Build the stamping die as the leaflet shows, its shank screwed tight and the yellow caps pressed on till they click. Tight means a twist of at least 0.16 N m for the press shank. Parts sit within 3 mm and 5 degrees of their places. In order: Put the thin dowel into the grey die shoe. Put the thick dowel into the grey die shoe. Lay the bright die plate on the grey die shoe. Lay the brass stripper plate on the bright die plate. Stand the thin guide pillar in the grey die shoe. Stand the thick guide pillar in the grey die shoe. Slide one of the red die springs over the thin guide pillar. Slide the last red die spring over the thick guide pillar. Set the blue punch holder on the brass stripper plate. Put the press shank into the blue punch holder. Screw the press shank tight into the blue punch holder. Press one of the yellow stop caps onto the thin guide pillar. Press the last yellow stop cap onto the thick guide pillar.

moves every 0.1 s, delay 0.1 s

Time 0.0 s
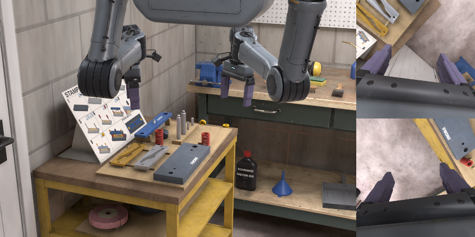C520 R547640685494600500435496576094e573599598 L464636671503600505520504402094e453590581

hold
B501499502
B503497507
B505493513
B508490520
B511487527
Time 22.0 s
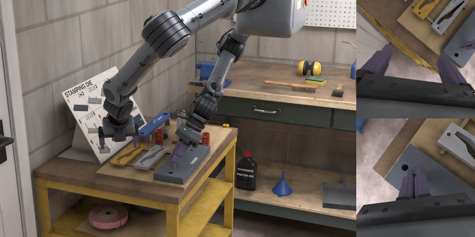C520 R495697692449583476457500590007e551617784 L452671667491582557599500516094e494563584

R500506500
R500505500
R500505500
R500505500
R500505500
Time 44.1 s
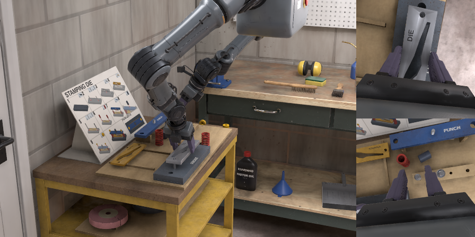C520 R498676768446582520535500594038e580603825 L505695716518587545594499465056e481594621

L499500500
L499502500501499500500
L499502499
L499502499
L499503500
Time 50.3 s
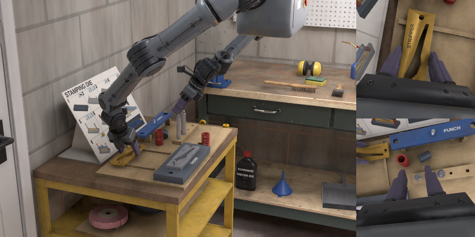C520 R498676768446582520535500594038e580603825 L454706734519583552594500465056e477596656

L506481498
L518483493
L532485487
L539485485
L540486485
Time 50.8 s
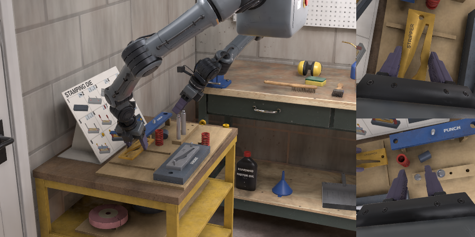C520 R498676768446582520535500594038e580603825 L464698731519584551594501465056e474592643

L540487485
L541488485
L542489484
L541489485
L541490485
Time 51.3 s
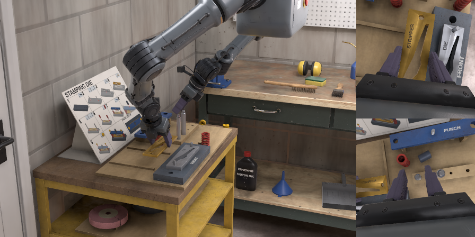C520 R498676768446582520535500594038e580603825 L486692722519584552594501465056e477591626

L538493486
L533498487
L525502490
L516504494
L508503497
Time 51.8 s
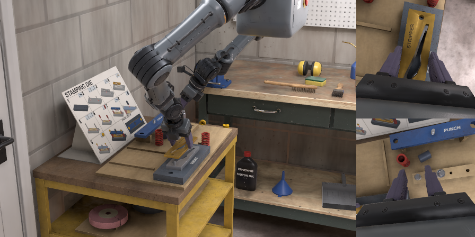C520 R498676768446582520535500594038e580603825 L504691716519583552594500465056e482592616

L503501499
hold
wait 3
L500500500
L499502500
L499503500500500499500
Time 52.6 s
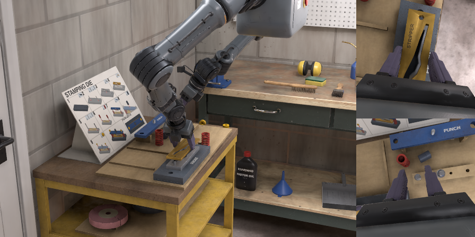C520 R498676768446582520535500594038e580603825 L505692715519583552594500465056e483593616

L499504500
L499504500
L500504500
L500504500
L500504500
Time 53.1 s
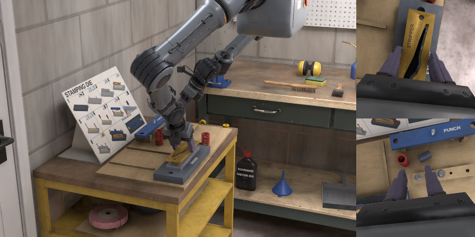C520 R498676768446582520535500594038e580603825 L505695716520583552594499465056e483594617

L500504499
L500504499
L499505499
L499505500
L500503500
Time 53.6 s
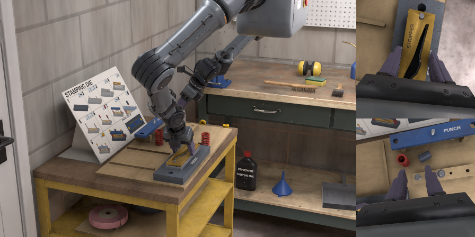C520 R498676768446582520535500594038e580603825 L505698715520583552594499465056e484596619

hold
hold
L500499500
hold
L500499500500500500500
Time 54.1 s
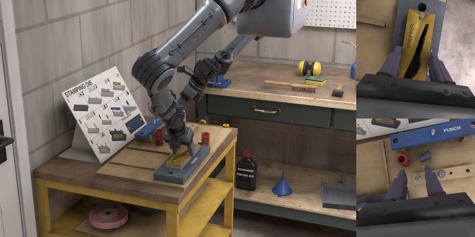C520 R498676768446582520535500594038e580603825 L505698715519583552594500465056e484596618

hold
hold
hold
L500500500500500500520
hold
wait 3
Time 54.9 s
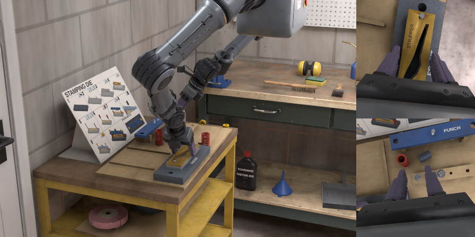C520 R498676768446582520535500594038e580603825 L505698716519583552594500465062e484596618

hold
R500502500 L500497500
R500506500 L500490500
R500511500 L493485494500498500500
R500516500 L483485485500496500500
